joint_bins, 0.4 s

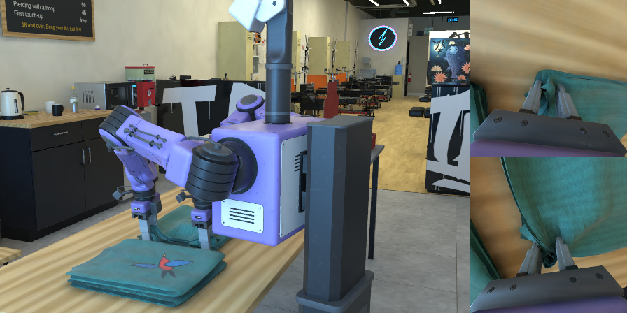R joints 107 27 57 129 61 85 64, 326 -99 818, 4 -18 -98, 17 -97 18, 30. L joints 107 -4 48 72 -36 -56 -99, 528 -68 818, 4 -18 -98, 18 -97 19, 30. Torso joints 709. Base. Camera -527 1086 1346, 53 -83 -18, -84 -54 0

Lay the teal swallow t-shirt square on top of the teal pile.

128 127 128 128 128 128 127 81 128 129 128 128 128 129 126 82 128 128 128 128
